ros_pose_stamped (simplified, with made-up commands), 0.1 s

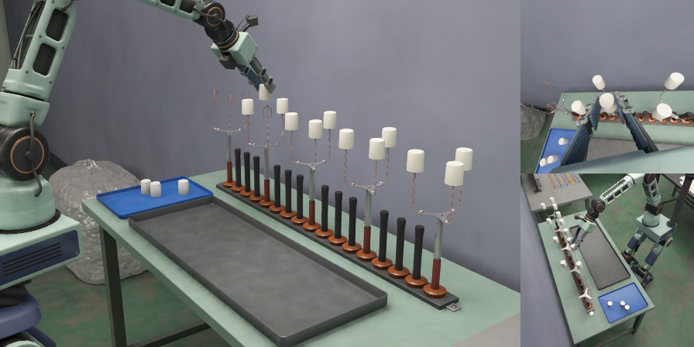R 736 -24 384, 70 1 -72, 1 -100 0, 31. Base. Camera -505 -1156 696, 70 64 -32, 67 -74 -2
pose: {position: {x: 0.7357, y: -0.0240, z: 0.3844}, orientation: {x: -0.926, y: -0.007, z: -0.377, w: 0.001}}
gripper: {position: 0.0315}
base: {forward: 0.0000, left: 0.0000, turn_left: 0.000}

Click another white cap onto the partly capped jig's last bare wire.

pose: {position: {x: 0.7363, y: -0.0282, z: 0.3724}, orientation: {x: -0.923, y: -0.006, z: -0.386, w: 0.005}}
gripper: {position: 0.0005}
base: {forward: 0.0000, left: 0.0001, turn_left: 0.000}
